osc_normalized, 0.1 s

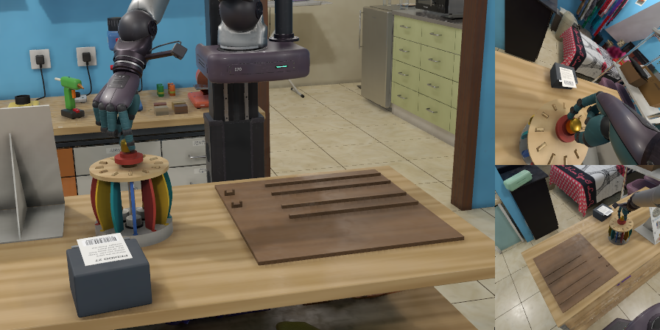R 621 -353 191, 0 0 -100, 87 -49 0, 4, tips 0 32 124, 32 58 125, 7 45 70, -10 41 62, -21 40 56. Base. Camera 1966 -396 561, -93 20 -30, 21 98 -3

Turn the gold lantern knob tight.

[0.000, 0.000, 0.000, 0.000, 0.000, 0.000, 1.00, 0.017, 0.026, -0.009, -0.013, -0.023, -0.010, 0.000, 0.000, 0.000, 0.000, 0.000, 0.000, 0.000, 0.000, 0.000, 0.000, 0.000, 0.000]
